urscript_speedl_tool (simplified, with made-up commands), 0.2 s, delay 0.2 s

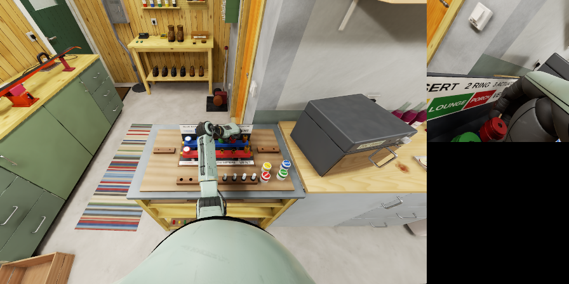R 112 689 628, 26 95 16, 81 -30 50, 28, tips 16 32 148, 31 78 149, 8 80 150, -13 52 68. Base. Head 7 49. Camera 1680, 0 75 66, 100 0 0

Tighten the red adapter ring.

speedl(in_tool([-0.004, 0.001, 0.004, 0.01, 0.24, -0.77]), a=5)
rq_move(189)
set_thumb([-0.007, -0.019, 0.003])
set_index([0.002, 0.010, 0.002])
set_middle([-0.001, 0.012, 0.003])
set_ring([0.000, 0.000, 0.000])
set_base([0.000, 0.000, 0.00])
set_head([0.00, 0.00])
